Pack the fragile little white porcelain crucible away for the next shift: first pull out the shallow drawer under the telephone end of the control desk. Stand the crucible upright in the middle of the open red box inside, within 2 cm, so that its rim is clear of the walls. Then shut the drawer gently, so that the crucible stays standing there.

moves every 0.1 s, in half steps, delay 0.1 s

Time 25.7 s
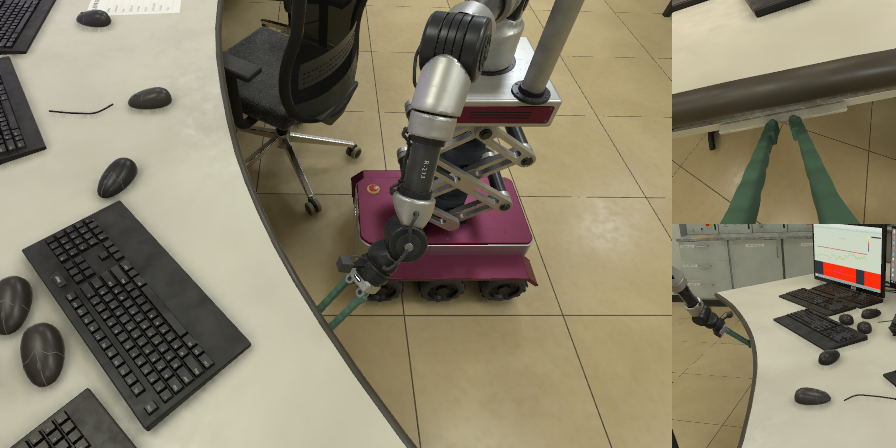C552 R496713344437566459446501584016e559602424

R502500500
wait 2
R520496512500500500514
R541488525500500500540
R557474537502500500534
R567462545502500500536
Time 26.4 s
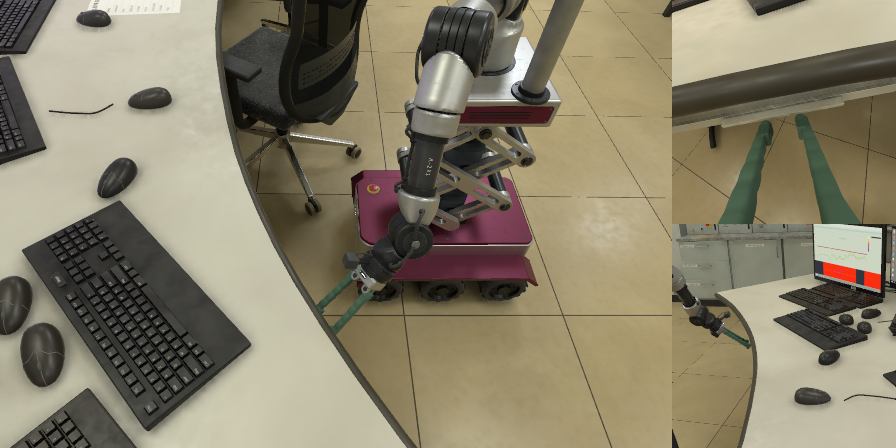C552 R500712347437565458446501584048e560599424

R569452545
R563446541500502500524
R549452531
R534466521
R516484512
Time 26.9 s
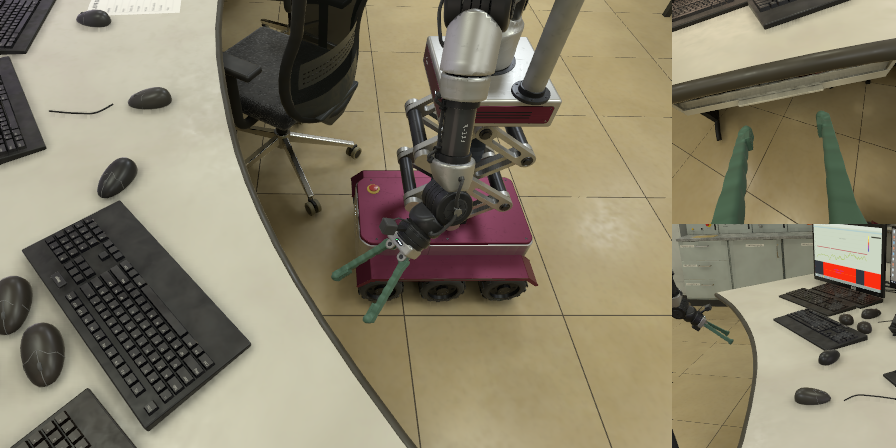C552 R516700357437565458445501584096e565581427

R506494504
hold
hold
hold
hold
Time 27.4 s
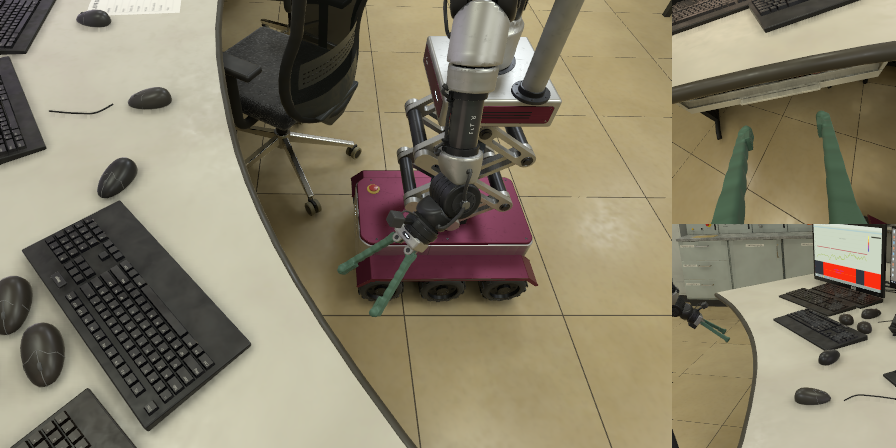C552 R518698359437566459446501584096e567578427

hold
hold
hold
hold
hold
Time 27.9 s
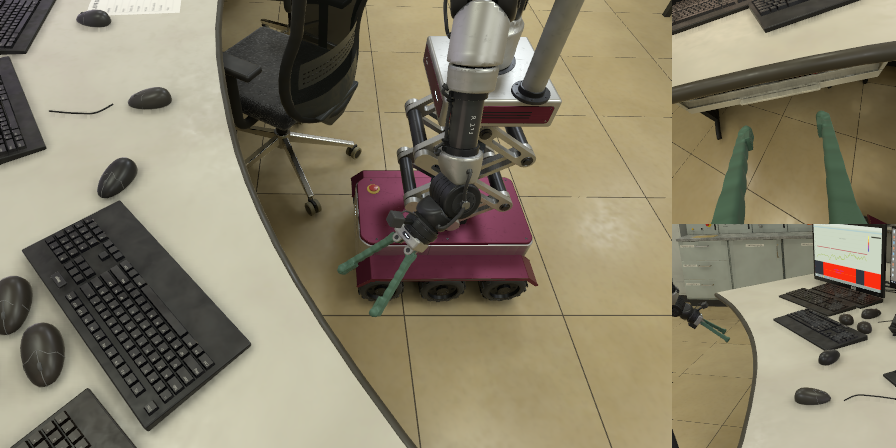C552 R518698359437566459446500584096e567578427

done
